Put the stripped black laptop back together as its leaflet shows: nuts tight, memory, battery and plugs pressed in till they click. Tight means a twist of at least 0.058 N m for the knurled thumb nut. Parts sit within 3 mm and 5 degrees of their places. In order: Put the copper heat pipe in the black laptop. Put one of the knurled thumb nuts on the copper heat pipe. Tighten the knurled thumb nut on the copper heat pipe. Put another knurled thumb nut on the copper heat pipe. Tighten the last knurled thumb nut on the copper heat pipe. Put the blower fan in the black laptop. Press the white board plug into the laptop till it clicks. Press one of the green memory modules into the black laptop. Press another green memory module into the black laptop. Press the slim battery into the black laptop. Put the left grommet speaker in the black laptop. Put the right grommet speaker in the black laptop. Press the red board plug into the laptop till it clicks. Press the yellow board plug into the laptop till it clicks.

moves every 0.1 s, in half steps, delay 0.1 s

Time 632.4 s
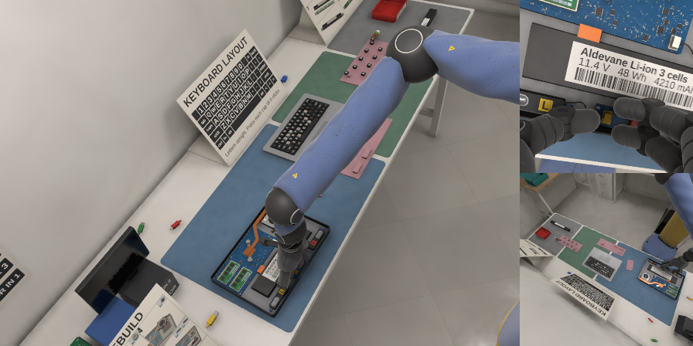C550 R483804406493599512539492592012t500482658i515517660m485517660e563664452

Rt500501500m500499500
R503502500
R503510503
R503514503
R501514501
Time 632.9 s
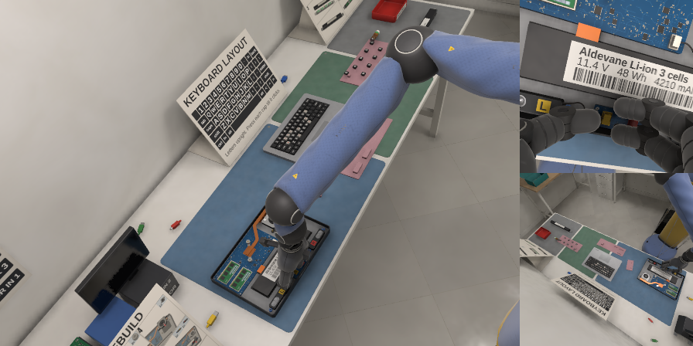C550 R483806406493599512539492592011t500483658i515517660m485516660e563665452

R501508499
hold
hold
R500498500
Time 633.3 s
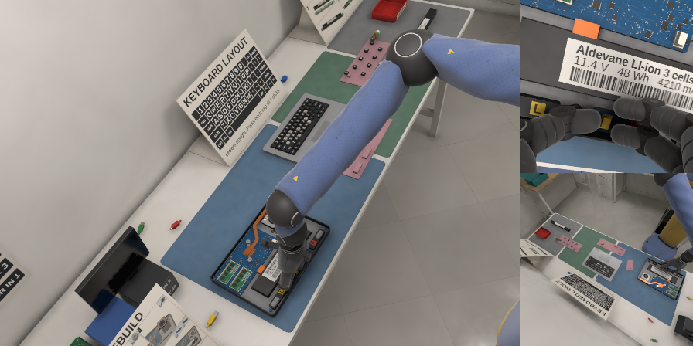C550 R483808407493599512539492592011t500483658i515517660m485516660e563666451

Rt500499501
hold
Rt500503501i500496500m500496500
Rt500505500i500495500m500495500
Ri500495500m500495500
Rt500504500i500495500m500495500
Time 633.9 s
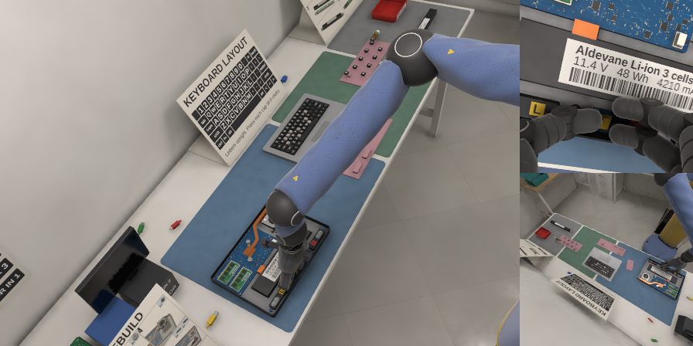C550 R483808407493599512539492592005t500486659i515513660m485512660e563666451

Rt500499500i500495500m500499500
Ri500495500
Ri500495500m500500499
Ri500495500
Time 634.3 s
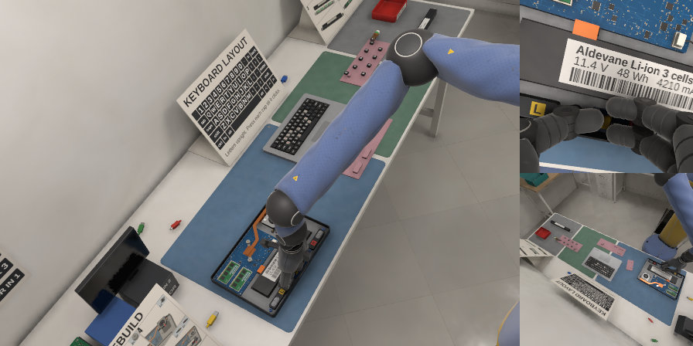C550 R483808407493599512539492592002t500485659i515508660m485511660e563666451

Rt500502499i500500499m500499500
Rt500504498i500500499m500497499
Rt500504498i500500499
hold
Rt500504498i500499499m500497499
Ri500499499
Rt500505497i500498499m500496498
Rm500495498
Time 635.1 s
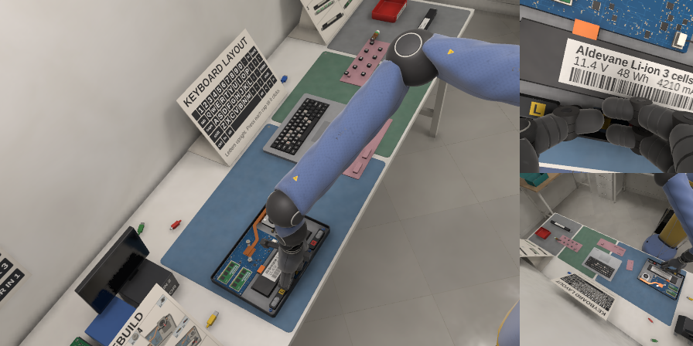C550 R483808407493599512539492592000t500486659i515504658m485511660e563666451

hold
Rt500506497
R501498499
R501496499
hold
R501496499
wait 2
Rt500504498m500495498
Rt500502499i500501501m500496499
Rm500497499
hold
Rt500502499i500501501
R501500499t500498499i500506501m500501499
Rt500495500i500512501m500506499
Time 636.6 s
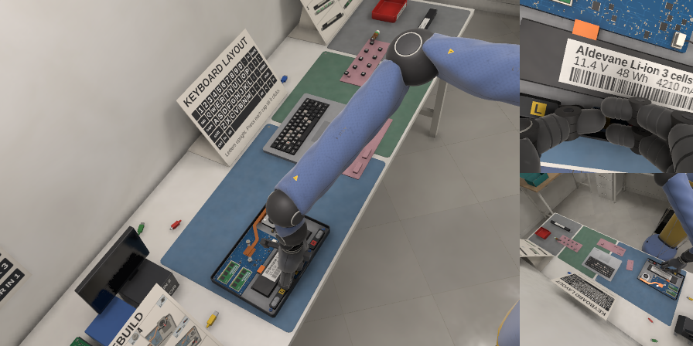C550 R483808407493599512539492592000t500487659i515504659m485511661e563666451

Rt500494500i500512501m500507500
Rt500495500
hold
R500496497t500499500i500502500
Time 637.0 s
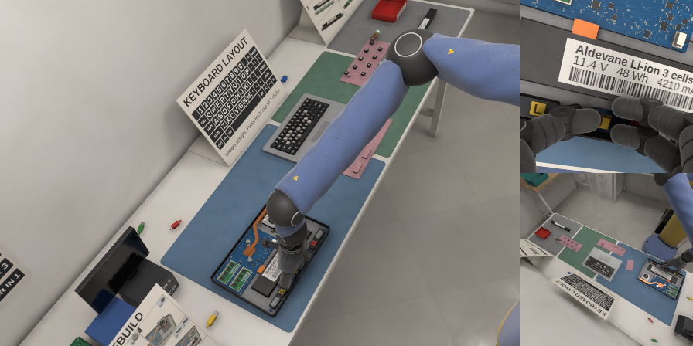C550 R483808407493599512539492592013t500481659i515516660m485516660e564666451

R500490497
R500486497
R499482496
R497484494
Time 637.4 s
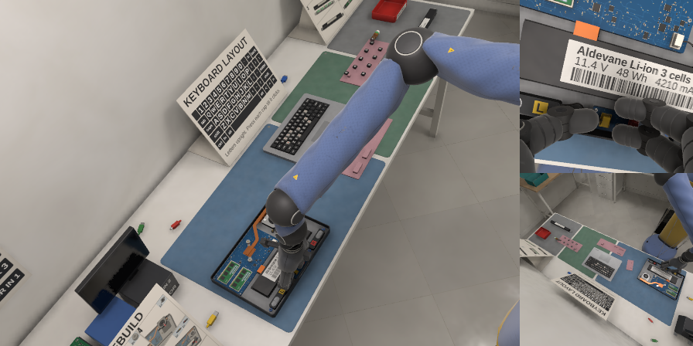C550 R483806406493599512539492592014t500481659i515518660m485517660e563664452

R499492496
hold
hold
hold
R501484499499500499500t500492500i500508500m500508500
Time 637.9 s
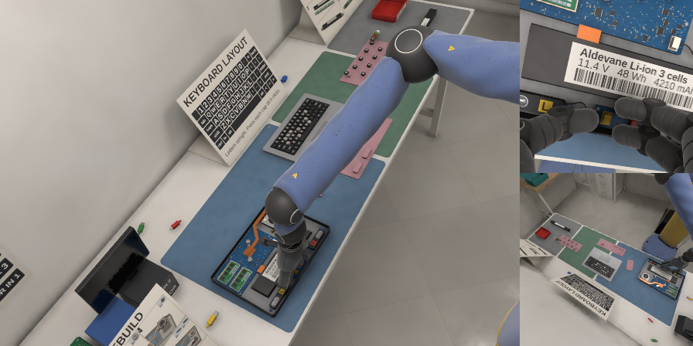C550 R483805406493599512539492592014t500481659i515518660m485517660e563664452

R501468499496500496500t500484500i500516500m500517500
R500454500493500496500t500481506i500521509m500522509
R500446500490500496500t500484509i500516508m500516508
R500444500489500494500i500509507m500509507
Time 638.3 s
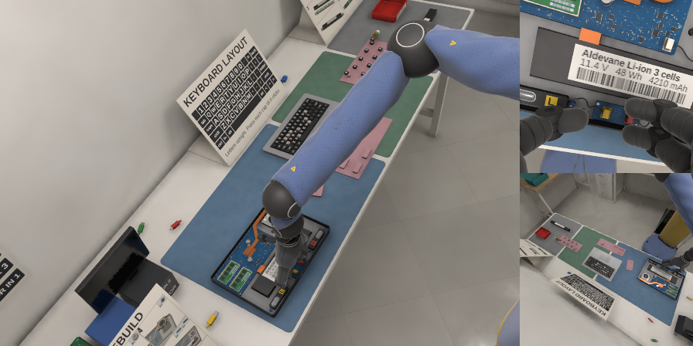C550 R483799406495599509539494592042t500467660i515531662m485531662e564661453

R500446500489500494500m500503502
R500456500492500494500
R500468497494500497500t500499501
R500482497497500497500t500500499
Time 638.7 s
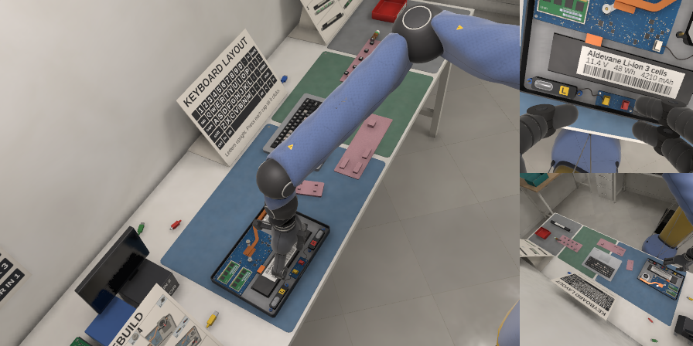C550 R483788406499600502539499592060t500458668i515540669m485540669e567655456

Rt500501499
Rt500501499
hold
hold
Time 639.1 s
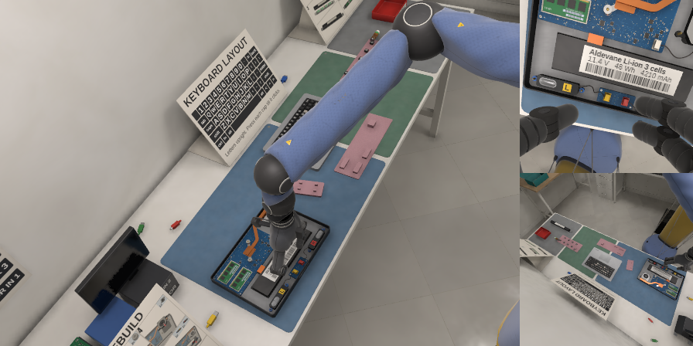C550 R483786406500600500539500592060t500458668i515540669m485540669e567654457

hold
hold
hold
hold
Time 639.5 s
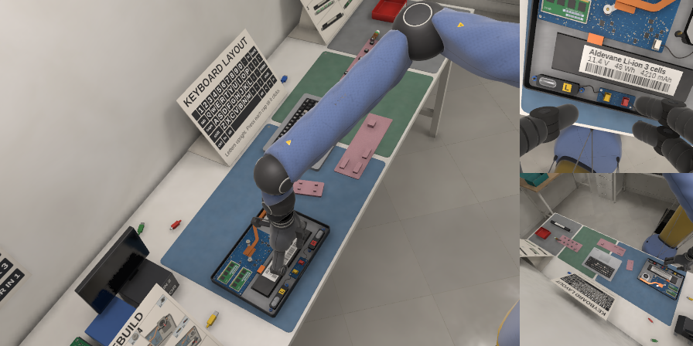C550 R483786406500600500539500592060t500458668i515540669m485540669e567654457

hold
hold
hold
hold
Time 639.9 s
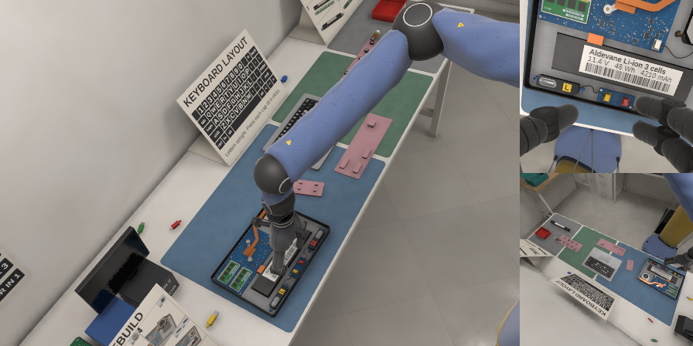C550 R483786406500600500539500592060t500458668i515540669m485540669e567654457

done
